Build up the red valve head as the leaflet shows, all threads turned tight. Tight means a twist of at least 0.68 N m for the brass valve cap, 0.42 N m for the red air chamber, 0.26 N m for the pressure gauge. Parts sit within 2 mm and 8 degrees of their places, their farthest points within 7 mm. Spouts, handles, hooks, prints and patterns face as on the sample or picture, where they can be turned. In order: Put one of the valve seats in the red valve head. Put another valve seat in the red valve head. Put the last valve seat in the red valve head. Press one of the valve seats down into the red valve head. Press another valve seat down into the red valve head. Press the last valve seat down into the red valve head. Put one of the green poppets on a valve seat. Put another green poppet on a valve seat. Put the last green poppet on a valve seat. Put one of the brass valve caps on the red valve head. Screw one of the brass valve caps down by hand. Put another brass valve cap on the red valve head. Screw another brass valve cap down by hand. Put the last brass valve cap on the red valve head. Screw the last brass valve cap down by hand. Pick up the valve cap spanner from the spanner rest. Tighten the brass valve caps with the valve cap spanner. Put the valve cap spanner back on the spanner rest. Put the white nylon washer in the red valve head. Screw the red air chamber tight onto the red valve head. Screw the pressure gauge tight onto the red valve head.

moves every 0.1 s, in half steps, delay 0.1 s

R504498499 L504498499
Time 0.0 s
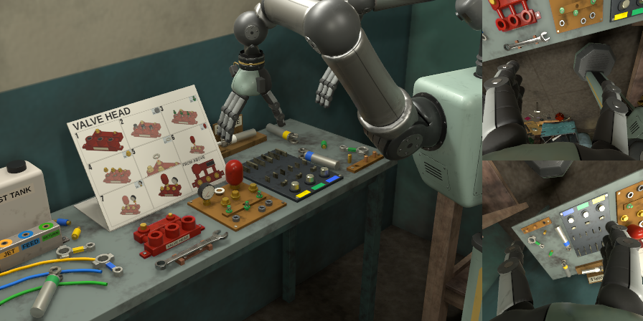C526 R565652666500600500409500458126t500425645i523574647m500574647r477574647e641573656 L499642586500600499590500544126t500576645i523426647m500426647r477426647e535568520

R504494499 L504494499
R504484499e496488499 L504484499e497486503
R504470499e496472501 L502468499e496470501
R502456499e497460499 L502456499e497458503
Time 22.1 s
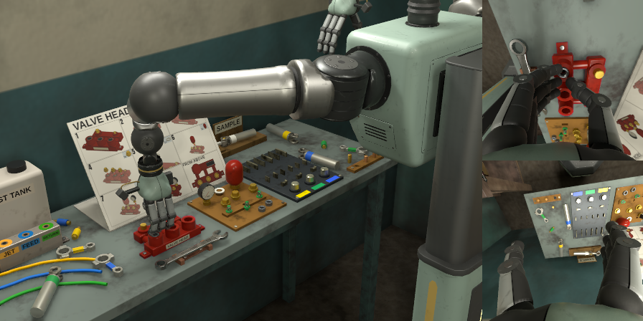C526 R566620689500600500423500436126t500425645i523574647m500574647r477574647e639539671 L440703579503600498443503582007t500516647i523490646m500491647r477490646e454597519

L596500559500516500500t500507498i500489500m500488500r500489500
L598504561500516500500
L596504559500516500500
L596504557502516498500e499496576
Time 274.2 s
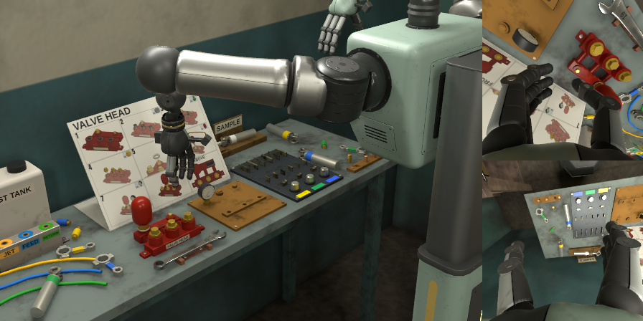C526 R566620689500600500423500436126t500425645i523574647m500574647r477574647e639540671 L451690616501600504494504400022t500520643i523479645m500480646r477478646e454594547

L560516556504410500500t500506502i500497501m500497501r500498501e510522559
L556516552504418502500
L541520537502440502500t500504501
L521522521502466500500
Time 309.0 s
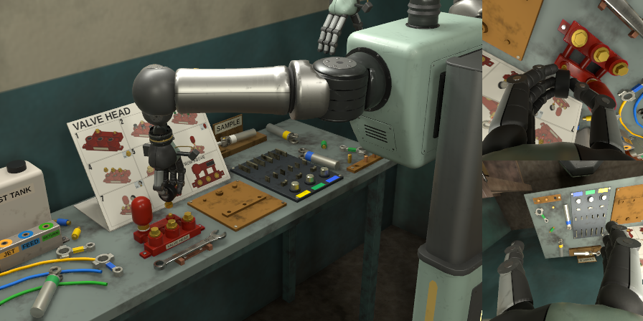C526 R566620689500600499423500436126t500425645i523574647m500574647r477574647e639540671 L441694604502600507485507401016t500518644i523484646m500483646r477484647e453600532

L504498500500402500500
L504498500500402500500
L504502498500404500500
Re494502500 L504502500500410500500e499506514
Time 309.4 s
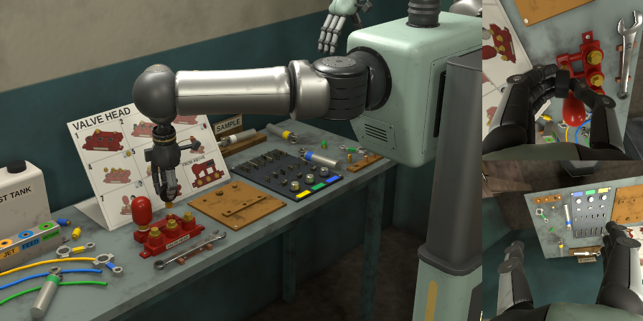C526 R566620689500600499423500436126t500425645i523574647m500574647r477574647e639539671 L442694604498600506554506416016t500518644i523484646m500483646r477484647e453602532

L504506500498426500500
L502506502500448502500
L502506502500472502500
hold
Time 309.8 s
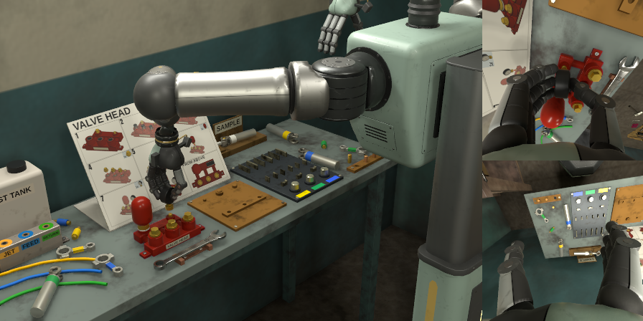C526 R566620689500600499423500436126t500425645i523574647m500574647r477574647e639540671 L442696605495600504583506444016t500518644i523484646m500483646r477484647e453603534

hold
hold
L504504498
L504512500500502500500
L504516500
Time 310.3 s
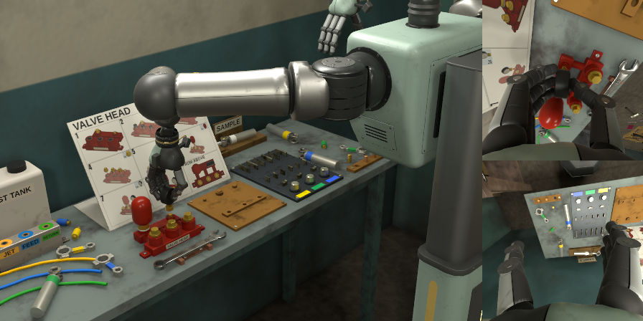C526 R566620689500600499423500436126t500425645i523574647m500574647r477574647e639540671 L442697605495600503583506445016t500518644i523484646m500483646r477484647e453604534

L502514500
L502512498
L502510498
L502506498
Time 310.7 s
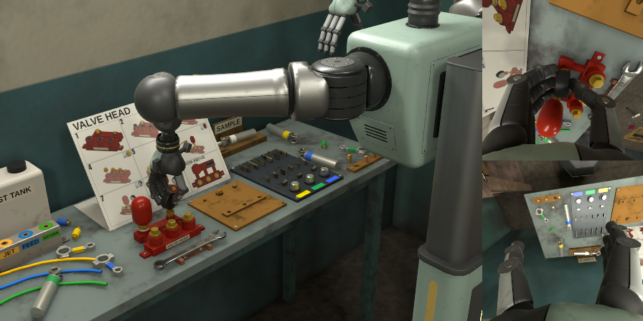C526 R566620689500600499423500436126t500425645i523574647m500574647r477574647e639540671 L442701605495600503583506444016t500517644i523484646m500483646r477484647e453605535

hold
L502502498
hold
L502502498500508498500
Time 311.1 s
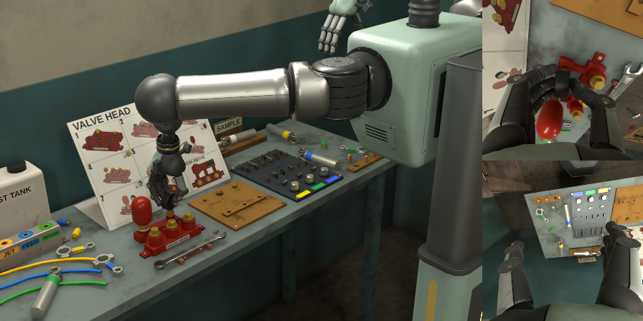C526 R566620689500600499423500436126t500425645i523574647m500574647r477574647e639540671 L442701605495600503583506444016t500517644i523484646m500483646r477484647e453605535

L502502496500542500500
L504502496500578500500
L504502496500596500500m500506498r500504499e498488500
L502502494500600500500
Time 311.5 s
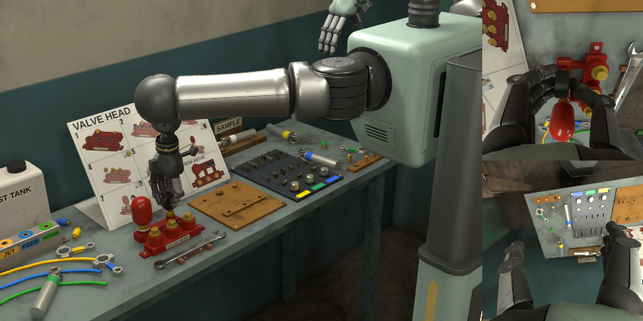C526 R566620689500600499423500436126t500425645i523574647m500574647r477574647e639540671 L442701605498600506547506412016t500517644i523484646m500483646r477484646e453604534

L502502494500598500500
L502502494500600498500
L502502494500600498500e501488510
L502502494500600500500
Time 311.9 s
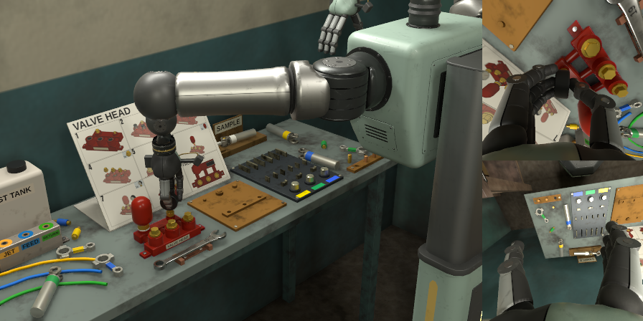C526 R566620689500600499423500436126t500425645i523574647m500574647r477574647e639540671 L442701604503600507477507403016t500517644i523484646m500483646r477484647e453601534

L500502494500600500500
L500502496500600500500
L500502496500600500500e502486526
L500502496498600500500
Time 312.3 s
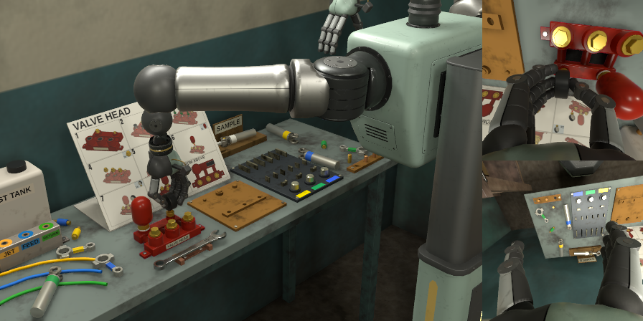C526 R566620689500600499423500436126t500425645i523574647m500574647r477574647e639540671 L442701604506600504418508443016t500517644i523484646m500483646r477484647e453599536

L500502496498600500500
L500502496500594500500t500493497i500504499m500504498r500504499
L500500496500560500500t500498500i500501500m500502500r500501500
Lt500501500i500499500m500499500r500499500
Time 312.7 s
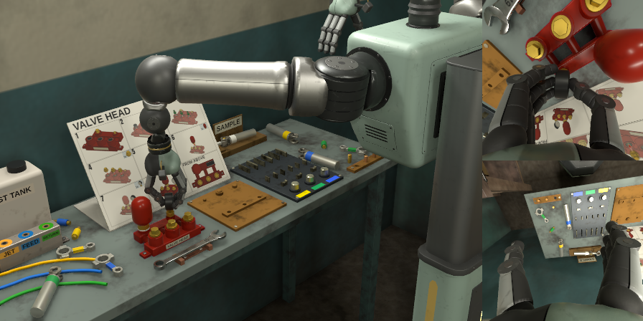C526 R566620689500600499423500436126t500425645i523574647m500574647r477574647e639540671 L441701604508600500400508503017t500518645i523483646m500483646r477484647e453596540

L504494500
L506490506t500501500i500499500m500499500r500499500
L509492509t500501500i500499500m500499500r500499500
L511494511t500503500i500497500m500497500r500497500
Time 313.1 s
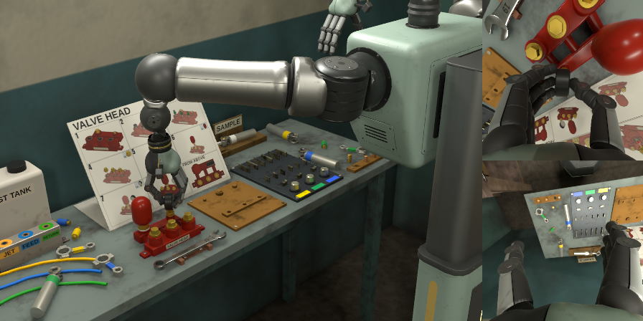C526 R566620689500600499423500436126t500425645i523574647m500574647r477574647e639540671 L442700605507600500400507503021t500521645i523482646m500482647r477482647e453596541

L513496513t500507500i500493500m500493500r500492500
L519496517t500511499i500490500m500490500r500490500e504494524
L540498521t500514499i500488500m500489500r500488500
L560496522t500513498m500491500r500491500
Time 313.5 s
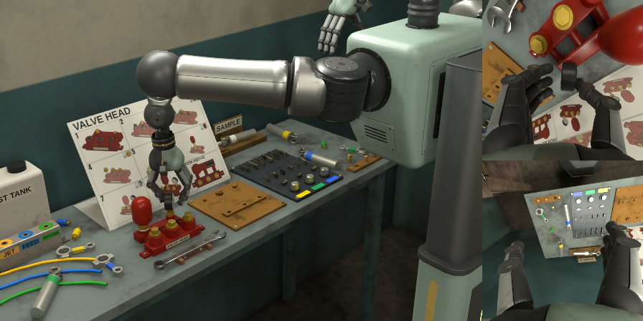C526 R566620689500600499423500436126t500425645i523574647m500574647r477574647e639540671 L448700609507600500400507503046t500535645i523471646m500471647r477472647e454595545

L562496502
L550498476
L531498456
L508500443t500497500
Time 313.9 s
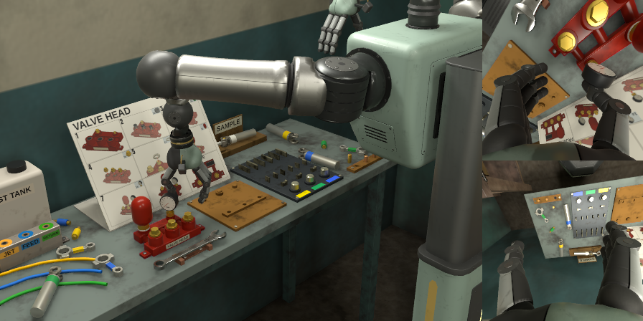C526 R567620689500600499423500436126t500425645i523574647m500574647r477574647e640540671 L457699607507600500400507504054t500539643i523468646m500468647r477468647e453595541

L480502439t500498501
L456504451t500500501
L445502482t500501502
L444502508
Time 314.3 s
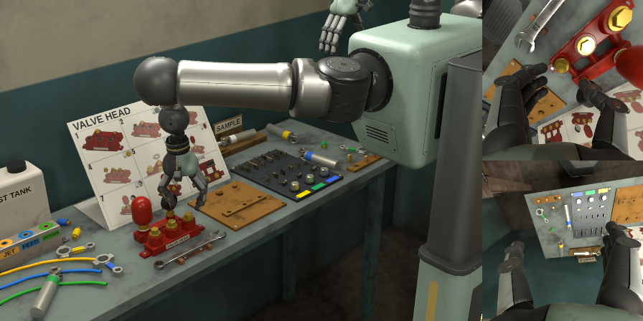C526 R566620688500600500423500436126t500425645i523574647m500574647r477574647e639540671 L450699597507600500400507503050t500535644i523468646m500467647r477468647e453596533

L460500533t500501501e501494544
L481496549t500500501
L508494552
L529498542
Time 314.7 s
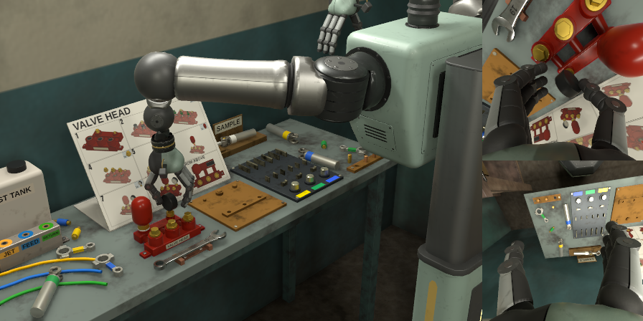C526 R566620689500600499423500436126t500425645i523574647m500574647r477574647e639540671 L445700606508600499400508503051t500536645i523468646m500467647r477468647e454595543

L544498523t500498500
L552498504t500497500
L549498481t500496499
L537498461
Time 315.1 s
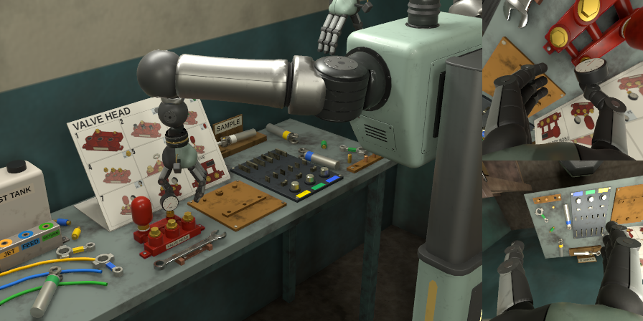C526 R566620689500600499423500436126t500425645i523574647m500574647r477574647e640540671 L454699609507600500400507503051t500536646i523468646m500467647r477468647e454595543

L514498449t500496499
L490500443
L467502454
L452502473
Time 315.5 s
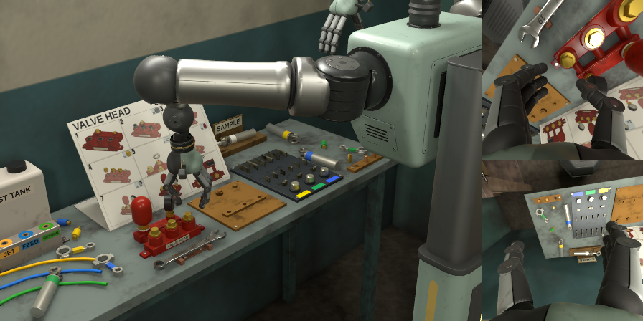C526 R567620689500600499423500436126t500425645i523574647m500574647r477574647e640540671 L454699599507600500400507503046t500531644i523468646m500467647r477468647e453596534

L448500502t500502500e501494516
L454498525t500503501
L473496544t500504501
L497498550
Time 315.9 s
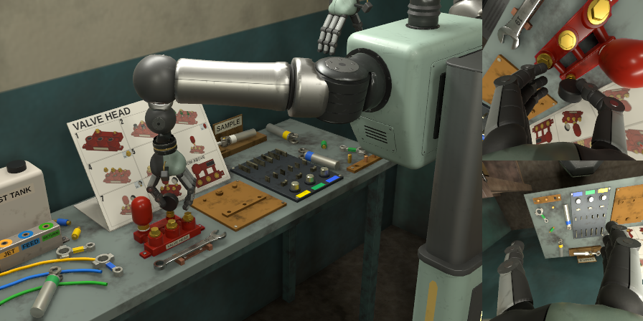C526 R566620689500600499423500436126t500425645i523574647m500574647r477574647e639540671 L444700602508600499400508503047t500532645i523468646m500467647r477468647e453595539

L521498547t500503500
L541498535
L551498513
L553498488
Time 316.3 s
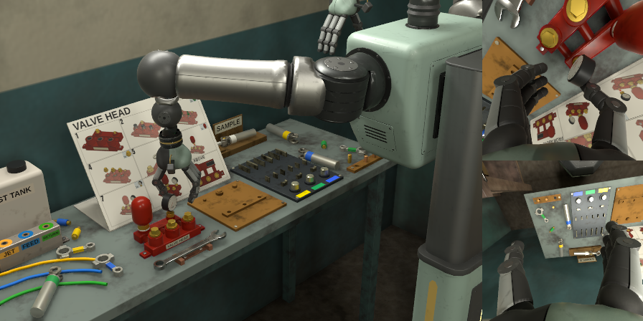C526 R566620689500600499423500436126t500425645i523574647m500574647r477574647e639540671 L451700610507600499400507503052t500537645i523468646m500467647r477468647e454596545

L542498465t500497500
L525498450
L498500444t500497500
L474500450
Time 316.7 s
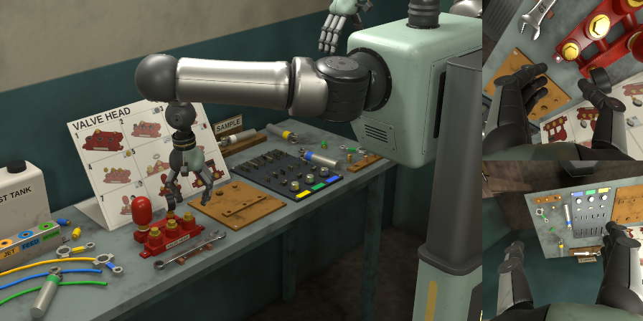C526 R567620689500600499423499436126t500425645i523574647m500574647r477574647e640540671 L457699602507600500400507504048t500533645i523468646m500467647r477468647e453596537

L454500467e501498482
L445500492e500494506
L451500519t500502500
L466498534
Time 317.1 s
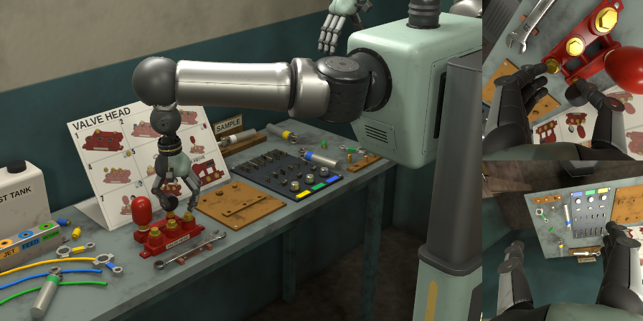C526 R566620689500600500423500436126t500425645i523574647m500574647r477574647e639540671 L446700599508600500400508503047t500532645i523468646m500467647r477468647e453595536

L484498527t500503500
L497496510
Lt500502500
Lt500502500
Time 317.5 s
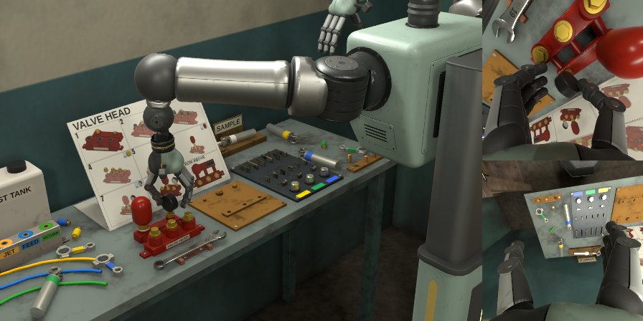C526 R566620689500600499423500436126t500425645i523574647m500574647r477574647e639540671 L444700603508600500400508503049t500534645i523468646m500467647r477468647e453595539

L504498502
L510500521t500499500
L515496539t500499500
L512480531
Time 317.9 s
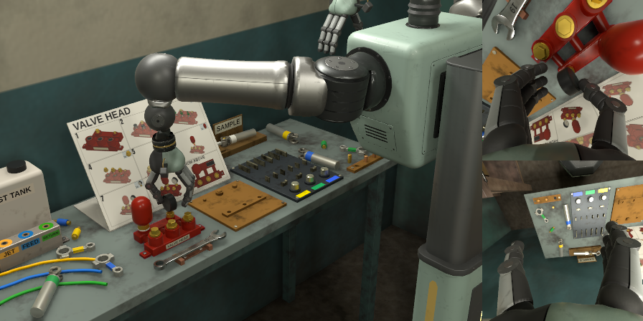C526 R566620689500600500423500436126t500425645i523574647m500574647r477574647e639540671 L445699607508600500400508503050t500536645i523468646m500467647r477468647e454596543

L507462510500506500500t500499500i500501500m500502500r500502500
L498456494500530500500t500499500i500505500m500505500r500505500
L491460487500556500500t500501500
L487476483500576500500m500505500r500506500e505472510
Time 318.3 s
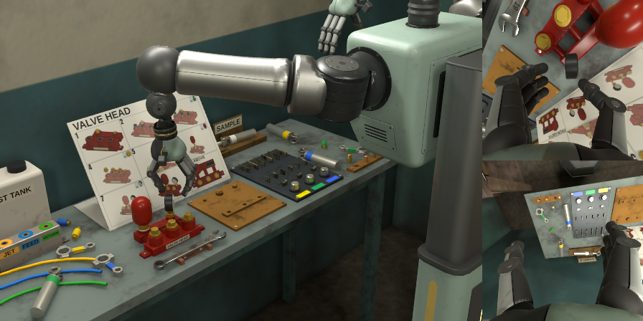C526 R566620689500600500423500436126t500425645i523574647m500574647r477574647e640540671 L444691607507600498405507531046t500535645i523472646m500471647r477472647e454591543

L485492483500582500500i500504500m500505500r500506500e505476512
L487498487500568500500i500504500m500505500
L491498491500548500500t500499500i500499500m500501500r500501500
L498498494500526500500t500495499i500501500m500501499r500502499
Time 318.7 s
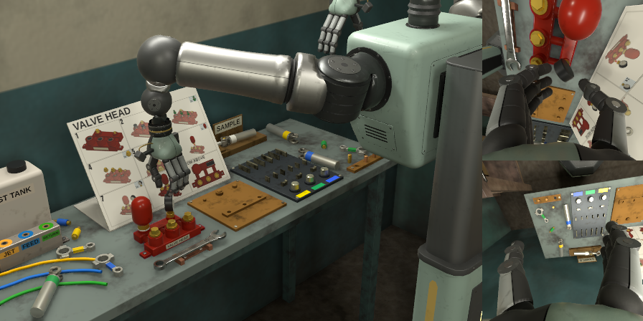C526 R566620689500600499423500436126t500425645i523574647m500574647r477574647e639540671 L441691604506600495428508569042t500536645i523474646m500475647r477476647e455587544

Lt500499500m500501500r500501500
Lt500496500i500503500
Lt500496500
Lt500495500m500501500
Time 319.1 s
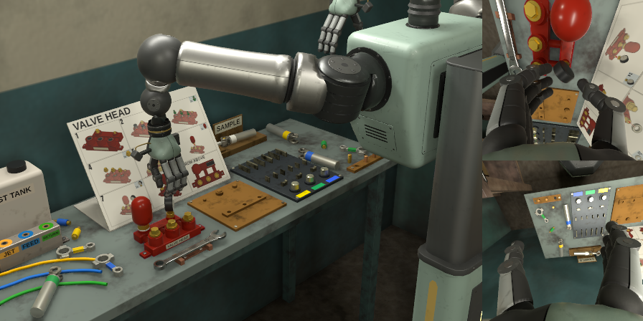C526 R566620689500600499423500436126t500425645i523574647m500574647r477574647e639540671 L441691604506600495429507570037t500532645i523476646m500476647r477477647e455587544

L502498500500490500500t500495500
L502498500500470500500t500496500
L502500500500444500500t500495500
L502502500500418502500t500497500i500501500m500502500r500502500
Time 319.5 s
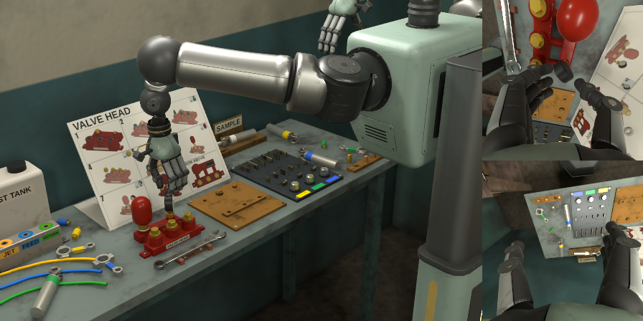C526 R566620689500600499423500436126t500425645i523574647m500574647r477574647e639540671 L441691605507600496416508553033t500527645i523477646m500477646r477477647e454589543

L502510498500408502500t500489497i500506499m500507498r500506498
L502526500500418500500t500499500i500500501m500500501r500499500e498522498
L502540500500442500500t500497500i500502500m500502500r500501500e499526508
L502544500500472500500t500498502i500504501m500503501r500503501e499528512
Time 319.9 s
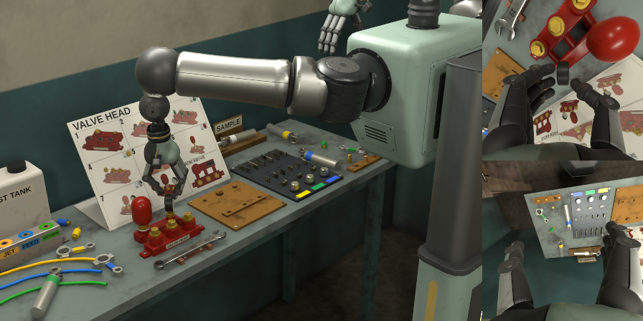C526 R566620689500600500423500436126t500425645i523574647m500574647r477574647e639540671 L441697605507600500400507496025t500523644i523479646m500479647r477479646e454594541

L502538498t500497501i500505500m500505500
Lt500496501i500505500m500505500r500505500
L502502498t500495500i500504500m500504500r500504500
Lt500496499i500502499m500502499r500503499
